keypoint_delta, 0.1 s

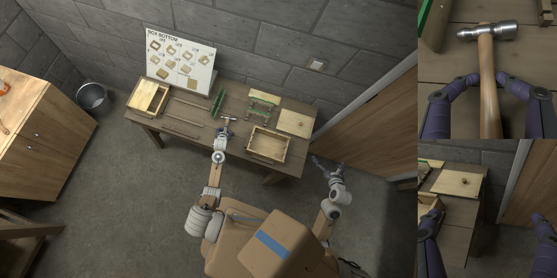R 596 1180 270, 18 57 80, 98 0 -22, 126, tips 0 -75 146, 0 73 146. L 88 1367 511, 16 75 64, 97 0 -25, 22, tips 0 20 145, 0 -18 145. Base. Camera 1385, -1 95 31, 100 1 0

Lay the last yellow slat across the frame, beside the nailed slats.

R500500500t500500500i500500500 L502500505496499500505499498t500500500i500500500 B500500500
